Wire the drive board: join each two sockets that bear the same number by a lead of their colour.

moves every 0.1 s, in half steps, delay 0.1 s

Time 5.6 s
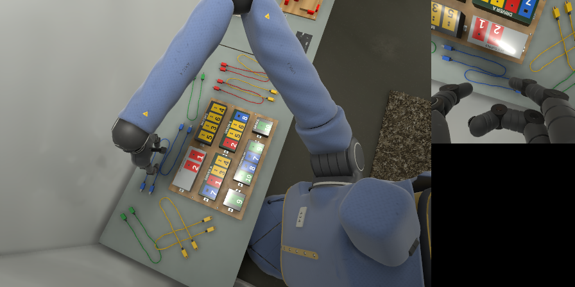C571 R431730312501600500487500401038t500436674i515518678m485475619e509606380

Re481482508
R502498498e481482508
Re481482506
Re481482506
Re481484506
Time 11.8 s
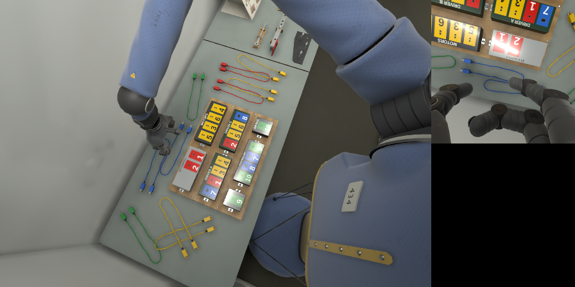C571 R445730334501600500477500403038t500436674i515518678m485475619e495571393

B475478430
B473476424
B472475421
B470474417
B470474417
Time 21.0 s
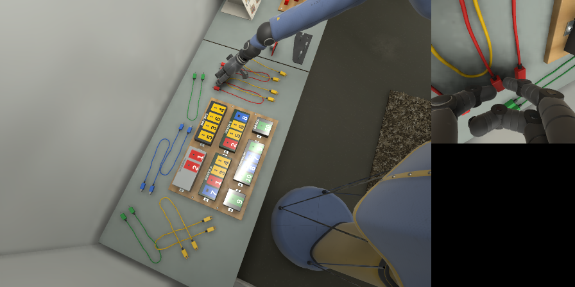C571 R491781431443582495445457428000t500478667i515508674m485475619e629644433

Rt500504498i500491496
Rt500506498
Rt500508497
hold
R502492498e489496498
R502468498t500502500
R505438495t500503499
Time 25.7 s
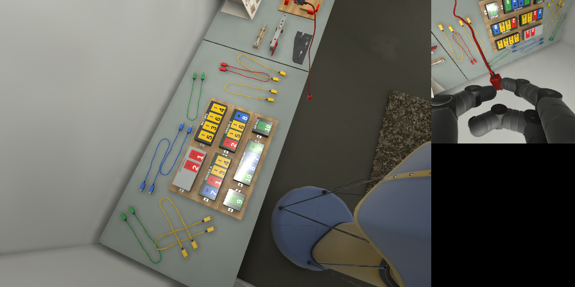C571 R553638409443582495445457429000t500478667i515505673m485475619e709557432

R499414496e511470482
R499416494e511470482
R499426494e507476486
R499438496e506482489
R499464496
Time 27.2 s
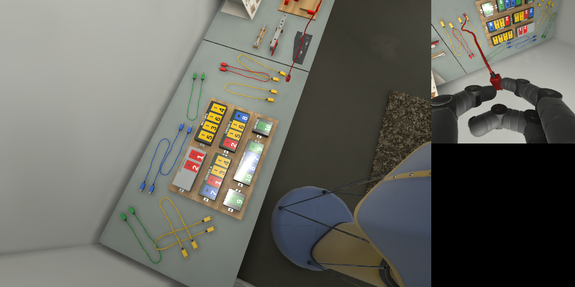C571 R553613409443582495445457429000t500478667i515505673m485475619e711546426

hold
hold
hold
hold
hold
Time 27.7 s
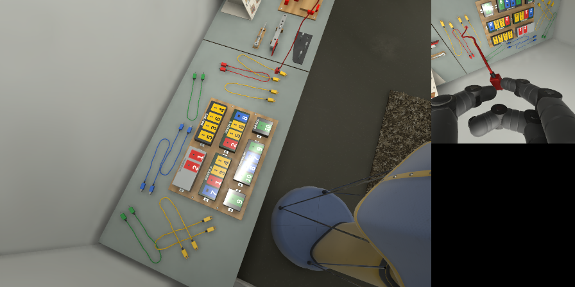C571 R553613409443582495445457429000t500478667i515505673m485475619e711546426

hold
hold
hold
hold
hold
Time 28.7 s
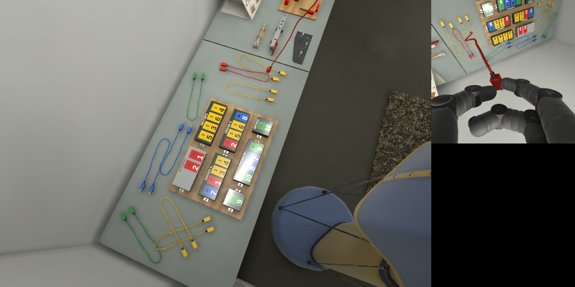C571 R553613409443582495445457429000t500478667i515505673m485475619e711546426

R424498520500510498500
R403496526500514498500e407476503
R390496531502520498500e394474499
R388496531502522498500e387478497
R386500531502526500500e383484495
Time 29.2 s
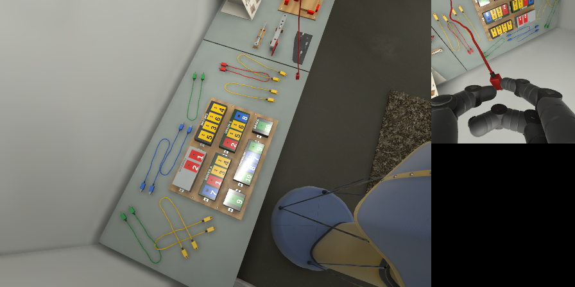C571 R533613415444583500437458435000t500478667i515505673m485475619e690541426

R388504533502528500500e382490491
R388514533502528500500e378498490
R386526533502528502500e377506488
R392542532503530504500e383516489
R400558529503530504500
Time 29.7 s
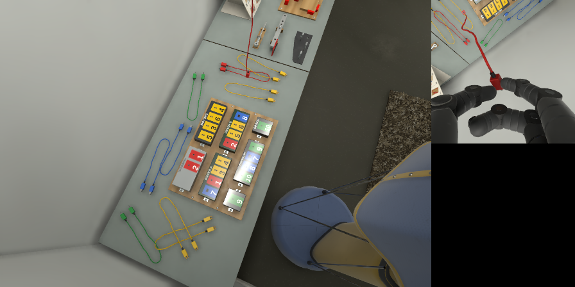C571 R504617424447584513423459451000t500478667i515505673m485475619e658538422

R417574523503526504500
R430588518503524504500e413550502
R450602514503522505500e428556507
R465610507503518505500e439562510
R480618502503512504500e455568517
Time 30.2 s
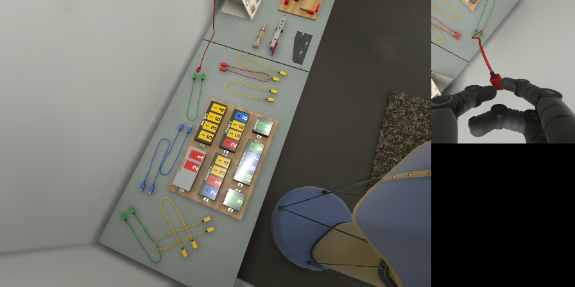C571 R483637431450583525415458469000t500478667i515505673m485475619e633547420

R492618500502508502500e468570521
R511618494e485568526
R528614486e502564528
R547604478e519556531
R564594473500502500500e529550531
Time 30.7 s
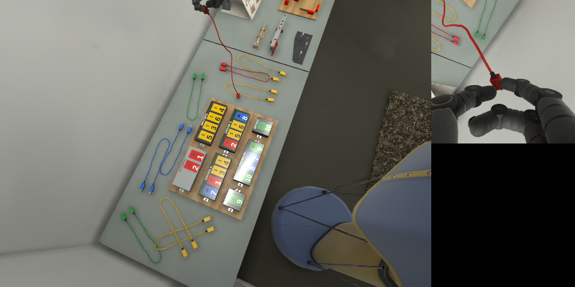C571 R483669431451582529413458474000t500478667i515505673m485475619e627563425

R576586470500506500500e533544530
R579586468498508500500e530544527
R580582469498510498500e530542525
R583584467500510498500e529542523
R583580467500510498500e522542520
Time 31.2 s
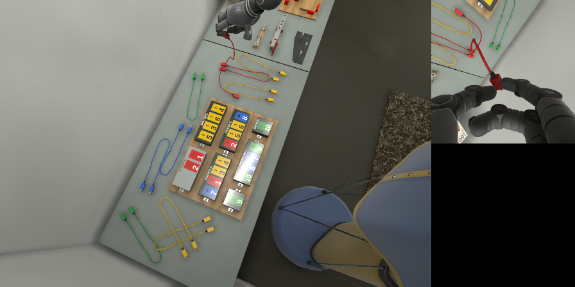C571 R502692425452582531412457479000t500478667i515505673m485475619e635573432

R585580466500512498500e520544518
R581578467500512498500e520546518
R583580467500514498500e513548516
R583580467500514498500e511548514
R583580467500514498500e511554514
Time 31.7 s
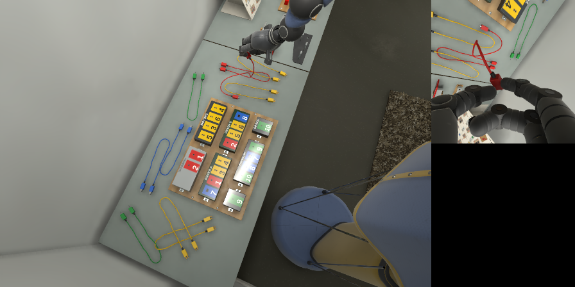C571 R524714418456583536410458488000t500478667i515505673m485475619e640583437

R583580469500514498500e509556513
R583580469500514500500e506556511
R583580467500514500500e508560511
R583578467500514500500e504562509
R583582467502514500500e503568505
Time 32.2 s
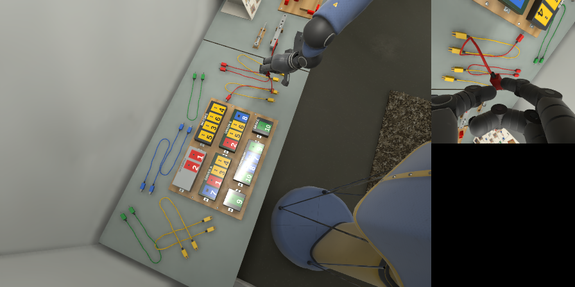C571 R546735411461583541409458500000t500478667i515505673m485475619e641597440

R583584467502512500500e507574507
R577586468502510500500e508578509
R572588471502510500500e509580504
R562596475500510500500e513584502
R549594480500508500500e520586500
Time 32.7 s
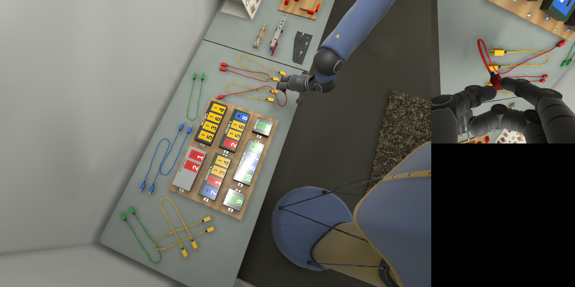C571 R567758404465582545410457508000t500478667i515505673m485475619e642616441

R534584485500506500500e543596499
R520568490e568596502
R511550494e574582501
R504534497e561558500
R497516496e535528499
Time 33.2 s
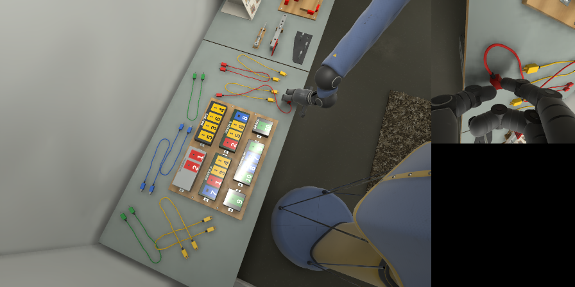C571 R576778401468582547410458513000t500478667i515505673m485475619e652640441

R499504496e516506501
Rt500502499i500493497
Rt500502498
hold
R500500498502500500500t500503498i500507502
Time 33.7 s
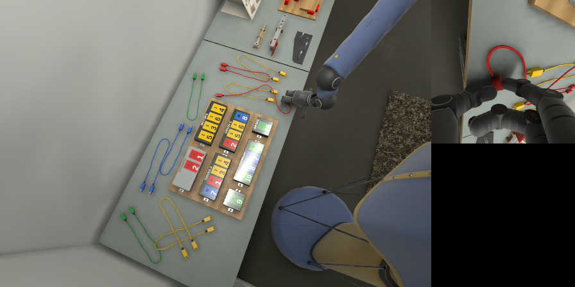C571 R576780401467582547411457513000t500478666i515506673m485475619e657644441

Rt500504498
Rt500506497i500507502
Rt500505498i500508502
Ri500508502
Rt500500501i500508502
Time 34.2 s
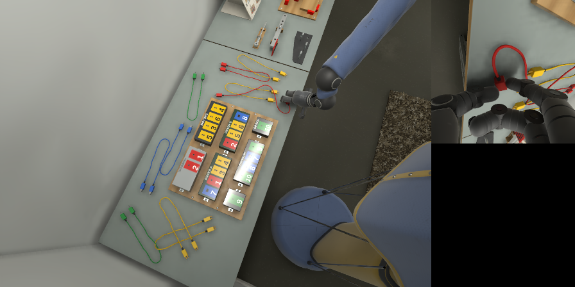C571 R576781401467582547410457512000t500483664i515514675m485475619e656644441

Rt500497502i500504501
Rt500496503i500500499
Rt500496502i500498499
hold
Rt500499501
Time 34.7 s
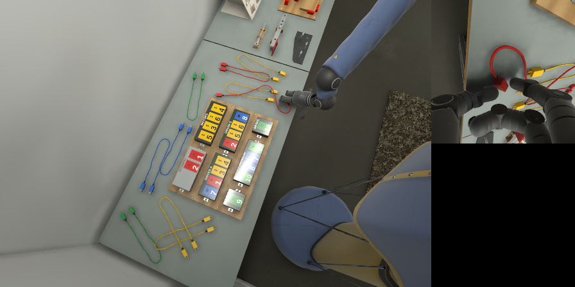C571 R576781401467582547411457512000t500481666i515520676m485475619e656644441

Ri500499500
hold
hold
R499480496e527506503
R499458496e548512505
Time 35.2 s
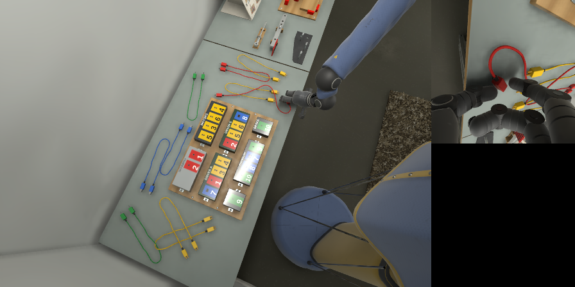C571 R576781401467582547411457512000t500480667i515518676m485475619e656644441

R503436493500494500500
R504422489500486500500
R503420487502472500500i500500501
R505428485502460500500e581414516
R509432482502456500500i500500501e603426514
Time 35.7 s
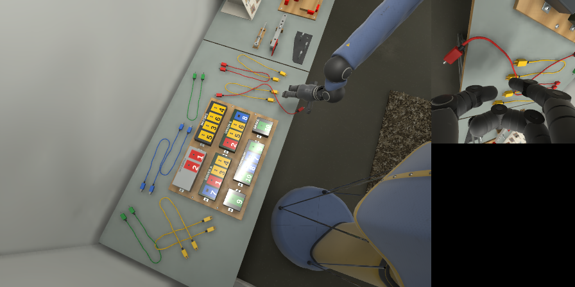C571 R576765400463582544410457503000t500480667i515519676m485475619e668638444

R509430482504456501500i500500501e633464503
R507440482505464503500e636500495
R505452487503478504500e608516490
R502470489500490502500e568518492
R497486495500496502500e538508496
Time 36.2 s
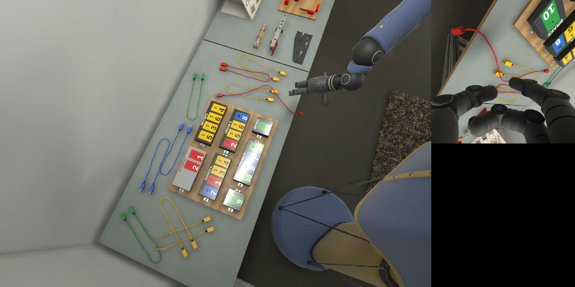C571 R578750396450580532414457473000t500480667i515519678m485475619e692630445

Re520502498
hold
hold
hold
hold
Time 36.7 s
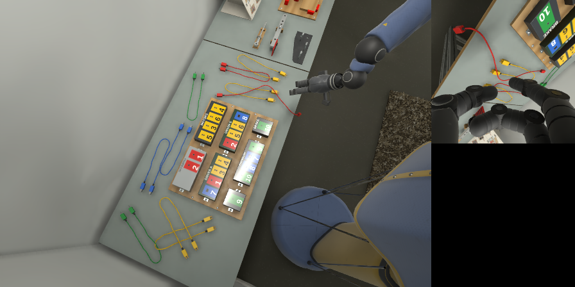C571 R578749396449580531415456472000t500480667i515519678m485475619e696631445

R502496498
hold
hold
hold
hold
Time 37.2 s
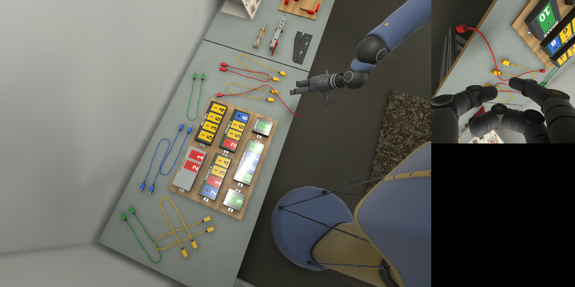C571 R578749396449580531415456472000t500480667i515519678m485475619e696631445

hold
hold
hold
hold
hold
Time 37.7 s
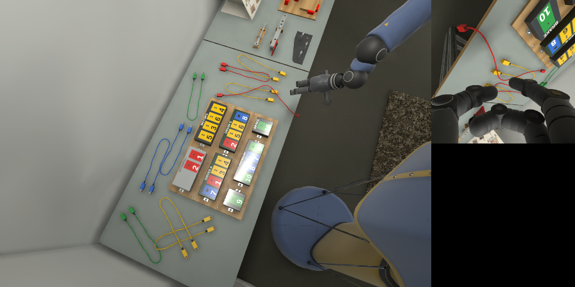C571 R578749396449580531415456472000t500480667i515519678m485475619e696631445

hold
hold
hold
hold
hold
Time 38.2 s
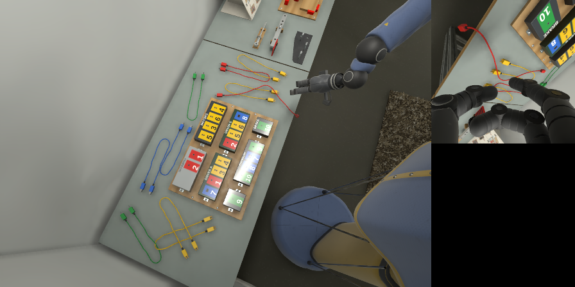C571 R578749396449580531415456472000t500480667i515519678m485475619e696631444

hold
hold
hold
hold
hold
